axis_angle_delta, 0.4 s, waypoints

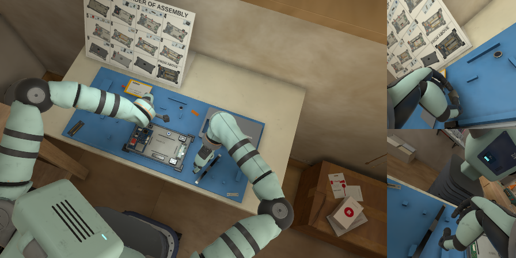R 446 -182 41, 2 -9 -100, -91 41 -5, 15, tips 14 20 90, 14 59 92, 5 36 62. L 578 83 25, 0 0 -100, -91 -42 0, 8, tips 14 -24 91, 15 -52 92, 6 -37 55. Base. Camera 197 -206 996, 35 10 -93, 36 -93 3

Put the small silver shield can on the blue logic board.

right position: 0.0 0.0 0.0; gripper: 1.5; thumb: 0.0 0.0 0.0; index: 0.0 0.0 0.0; middle: 0.0 0.0 0.0
left position: -1.1 -0.2 0.4; rotation: 0.00 0.02 -1.00 14.4; gripper: 0.0; thumb: 0.0 -0.4 -0.1; index: 0.1 0.3 -0.2; middle: 0.0 0.0 0.1
base: 0.0 0.0 0.0
